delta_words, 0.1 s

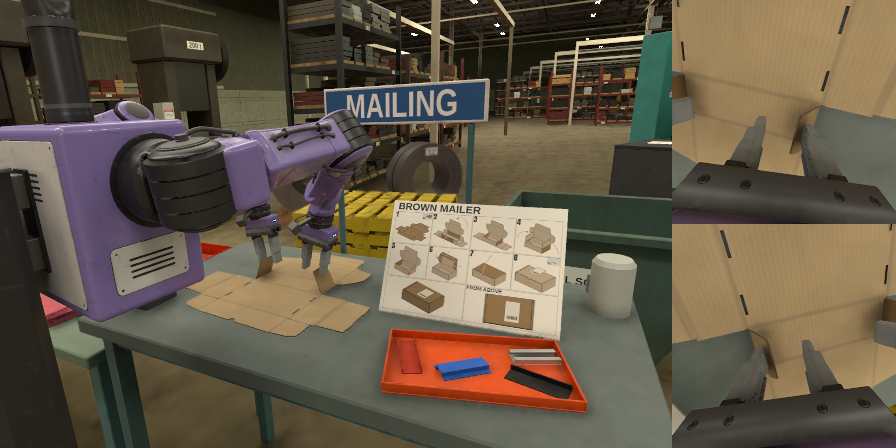R -75 410 1063, -16 98 10, -83 -19 53, 45. L -207 410 1147, 16 98 -10, -83 19 53, 45. Base. Camera 476, -1 27 96, 100 4 0

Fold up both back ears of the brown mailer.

R left 14 down 17 away 9 tipaway 2 tipleft 3 close 5 L right 15 down 17 near 9 tipnear 2 tipright 3 close 5 B500500500
